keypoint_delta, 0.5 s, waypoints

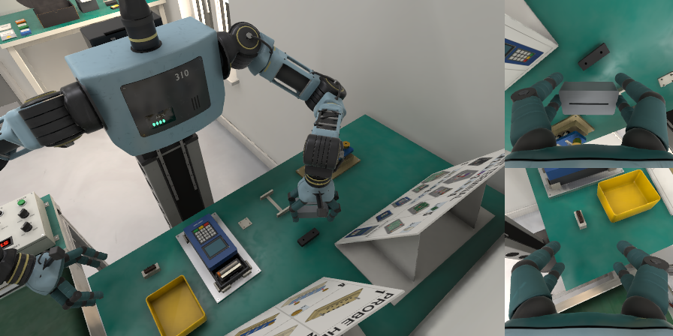R -405 666 288, 65 74 16, 24 0 -97, 78, tips 19 -47 131, 19 47 131, -19 47 131, -19 -47 131. L 119 660 450, 0 100 1, -100 0 1, 71, tips 18 44 131, 19 -44 131, -19 -47 131, -19 47 131. Base. Camera 741, -4 73 68, 100 6 0

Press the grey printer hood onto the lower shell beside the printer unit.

R500500501500500503500500493t500500500i500500500m500500500r500501500 L381490421500499463496501533t500501501i500500499m500527498r500473498 B500500500
